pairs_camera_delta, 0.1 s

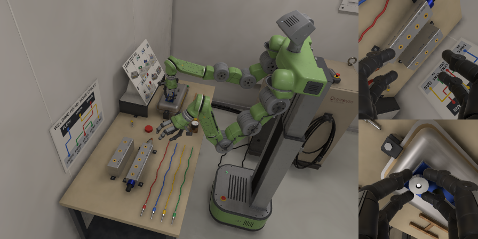R -63 -152 1689, -7 75 66, -46 -61 65, 14, tips 18 -15 147, 18 15 147, -18 12 146, -18 -15 147. L -71 79 1244, -69 60 40, -60 -16 -79, 64, tips 18 40 147, 18 -40 147, -18 -39 146, -18 39 146. Base. Camera 1136, 7 -75 -66

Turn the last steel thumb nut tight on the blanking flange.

R: position x=-1 y=+1 z=+2 rotation rx=+0.0 ry=-0.1 rz=+0.1 grip=+1 index index_x=+0 index_y=+1 index_z=+1 middle middle_x=+0 middle_y=+4 middle_z=+1 ring ring_x=+0 ring_y=-1 ring_z=+0 | L: position x=-1 y=+0 z=+0 rotation rx=-0.1 ry=+0.0 rz=+0.0 grip=+1 thumb thumb_x=+0 thumb_y=+0 thumb_z=+0 index index_x=+0 index_y=+0 index_z=+0 middle middle_x=+0 middle_y=+0 middle_z=+0 ring ring_x=+0 ring_y=+0 ring_z=+0 | base forward=+0 left=+0 turn_left=+0.0
